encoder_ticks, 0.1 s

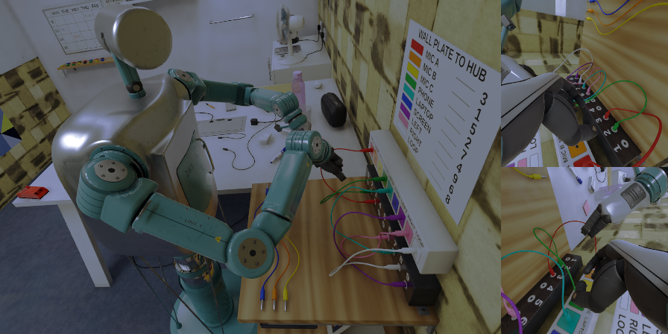R joints 60 12 -56 96 40 -69 -42, 549 32 219, 64 -9 -76, -1 99 -12, 7, tips 18 31 106, 18 63 108, 7 43 74. L joints 51 49 -55 116 56 -54 -48, 507 156 183, 64 10 -76, 0 99 12, 7, tips 18 -31 106, 18 -63 108, 6 -44 74. Torso joints 355. Base. Camera 415 -629 778, -16 78 -60, 98 8 -15
2726,2187,1409,3137,2502,1260,1571,7,18,31,106,18,63,108,7,43,74,2632,2610,1417,3369,2682,1432,1505,7,18,-31,106,18,-63,108,6,-44,74,355,0,0,2048

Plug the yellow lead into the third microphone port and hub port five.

2725,2189,1409,3147,2499,1256,1576,7,18,31,106,17,63,108,6,43,74,2630,2613,1418,3377,2679,1431,1510,7,18,-31,106,17,-63,107,6,-44,75,355,-5,0,2048
